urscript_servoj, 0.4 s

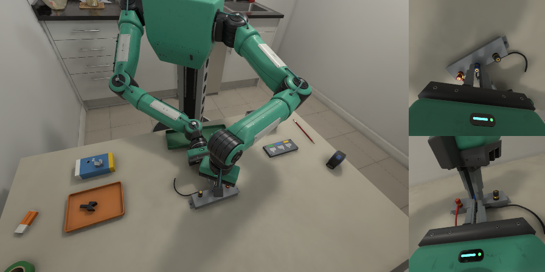R joints 58 -13 -90 64 -20 -40 -92, 650 339 41, 77 60 -22, 61 -79 -4, 5. L joints 72 47 -74 79 -103 90 29, 679 361 50, 0 1 -100, -3 -100 -1, 13. Torso joints 551. Camera 990 369 608, -68 -14 -72, -30 95 9
servoj([1.0120, -0.2215, -1.5725, 1.1135, -0.3504, -0.7027, -1.5996]) # right
rq_move(243) # right
servoj([1.2537, 0.8138, -1.2946, 1.3741, -1.8017, 1.5717, 0.4995]) # left
rq_move(225) # left
set_torso([0.551])

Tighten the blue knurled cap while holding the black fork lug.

servoj([1.0118, -0.2216, -1.5731, 1.1127, -0.3506, -0.7018, -1.5996]) # right
rq_move(254) # right
servoj([1.2786, 0.8169, -1.3360, 1.3710, -1.7755, 1.5566, -0.3744]) # left
rq_move(255) # left
